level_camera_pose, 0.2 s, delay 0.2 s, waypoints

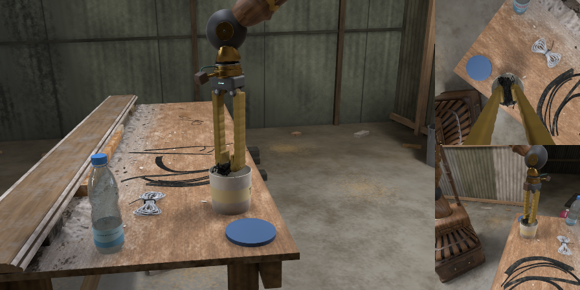R 21 334 946, 0 100 0, -79 0 62, 21. Camera 462, -1 29 96, 100 3 0
R505583486500600500421500562021

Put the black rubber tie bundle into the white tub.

R505598486500600500421500562000
